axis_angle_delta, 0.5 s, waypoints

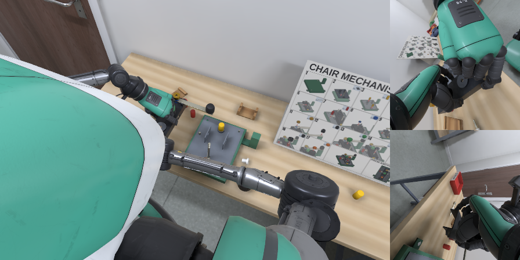R 363 140 916, 61 0 -79, 0 100 0, 33, tips 15 14 124, 15 80 125, 6 45 63, -10 43 56, -22 42 51. L 436 143 922, 24 0 -97, -1 100 0, 32, tips 14 -17 124, 14 -82 125, 6 -45 63, -10 -43 56, -22 -41 51. Base. Camera 9 -166 1664, 49 23 -84, 41 -91 -1

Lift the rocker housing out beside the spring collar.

right position: -0.2 2.0 -5.7; rotation: 0.88 -0.34 0.32 0.4; gripper: 1.8; thumb: 0.4 4.2 -1.3; index: 0.6 -4.3 -1.5; middle: 0.0 0.0 0.0; ring: 0.0 0.0 0.0; little: 0.0 0.0 0.0
left position: -0.1 2.1 -5.3; rotation: -0.82 -0.08 0.57 0.1; gripper: 1.7; thumb: 0.4 -4.1 -1.5; index: 0.6 4.3 -1.4; middle: 0.0 0.0 0.0; ring: 0.0 0.1 0.0; little: 0.0 0.0 0.0
base: 0.0 0.0 0.0
